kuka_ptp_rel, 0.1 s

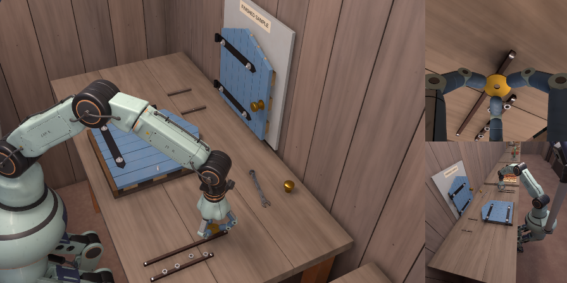R joints 43 39 71 8 62 44, 427 -412 40, 0 1 -100, 0 -100 -1, 31, tips 0 -23 132, 21 12 132, -20 11 132. Torso joints 207. Base. Camera 51 -1123 1070, 35 68 -65, 89 -45 2

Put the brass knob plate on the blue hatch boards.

PTP_REL {A1 -1.04, A2 -2.87, A3 3.72, A4 -0.05, A5 -0.94, A6 0.94}
GRIP(15.6)
